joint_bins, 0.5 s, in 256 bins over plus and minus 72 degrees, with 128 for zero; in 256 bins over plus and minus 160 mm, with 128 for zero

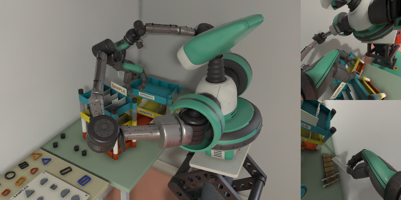R joints 119 50 -98 93 91 -59 -1, 605 -175 277, 15 -15 -98, 74 68 1, 0, tips 15 40 124, 24 54 125, 7 52 126, -10 42 56, -22 42 51. L joints 101 49 -63 108 139 -94 -56, 342 91 349, -3 -9 -100, 61 79 -9, 24, tips 15 -28 124, 24 -66 125, 6 -66 125, -10 -40 66, -21 -40 59. Torso joints 222. Base. Camera -197 1023 978, 38 -75 -53, -88 -47 3

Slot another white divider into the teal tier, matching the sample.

148 132 124 163 113 104 193 0 128 128 128 128 128 128 128 128 128 128 128 128 128 128 128 128 128 128 128 128 128 128 62 128 128 128 128 128 128 128 128 128 128 128 128 128 128 128 127 128 128 128
